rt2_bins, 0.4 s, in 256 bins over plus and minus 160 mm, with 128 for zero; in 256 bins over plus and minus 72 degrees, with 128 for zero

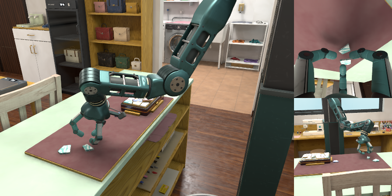R 450 271 51, 26 18 -95, -2 98 19, 36, tips 0 -26 136, 23 13 137, -23 13 137. Base. Camera -40 799 506, 40 -83 -40, -90 -44 0

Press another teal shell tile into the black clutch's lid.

0 127 137 119 110 151 138 192 128 128 128 128 128 128 128 128 128 128 128 128
